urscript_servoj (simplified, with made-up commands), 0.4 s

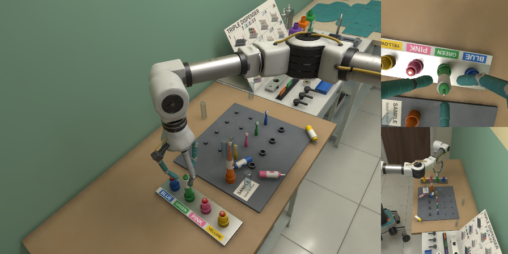R joints 87 34 -83 65 -96 93 -100, 657 -188 971, 0 0 -100, 65 -76 0, 41, tips 0 -27 199, 23 14 199, -23 14 200. Torso joints 381. Base. Camera 452 269 1610, 25 -70 -67, -96 -24 -11
servoj([1.5215, 0.5977, -1.4422, 1.1346, -1.6705, 1.6232, -1.7497])
rq_move(195)
set_thumb([0.000, -0.027, 0.199])
set_index([0.023, 0.014, 0.199])
set_middle([-0.023, 0.014, 0.200])
set_torso([0.381])
set_base([0.000, 0.000, 0.0000])

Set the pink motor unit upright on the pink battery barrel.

servoj([1.5429, 0.7838, -1.3980, 1.5924, -1.6918, 1.5868, -1.4536])
rq_move(194)
